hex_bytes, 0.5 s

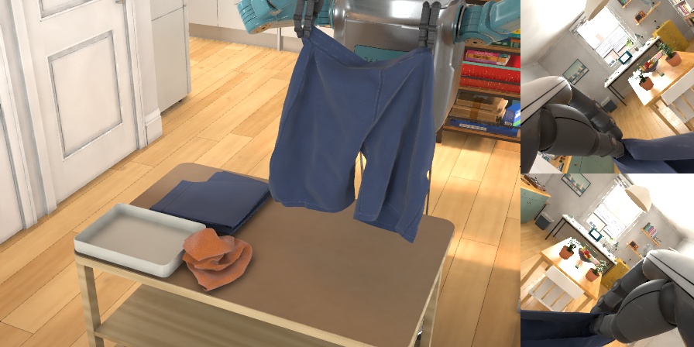R 106 449 1545, -17 91 -39, -39 -42 -82, 0, tips 14 40 125, 21 51 126, 4 51 125. L 365 440 1426, -18 90 -39, 37 43 82, 0, tips 15 -44 125, 22 -58 126, 4 -54 126. Base. Camera 1829, 0 47 88, 100 0 0

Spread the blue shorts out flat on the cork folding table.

7EE82D7C580E7DE7EFFFF8008008008008008008008008008047FD805802810820FFF800800800800800800800800800800800800
